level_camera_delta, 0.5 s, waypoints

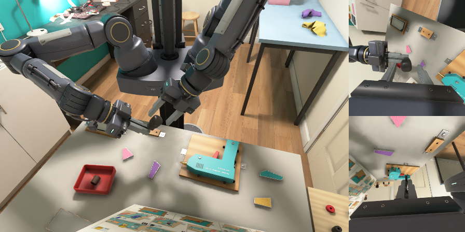R -105 484 433, 78 63 4, -6 0 100, 5. L -52 430 438, -64 77 -7, 76 64 4, 56. Base. Camera 616, -2 70 72, 100 2 0

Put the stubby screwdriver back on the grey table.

R444513465524528520495 L560460490500500500500 B500500500
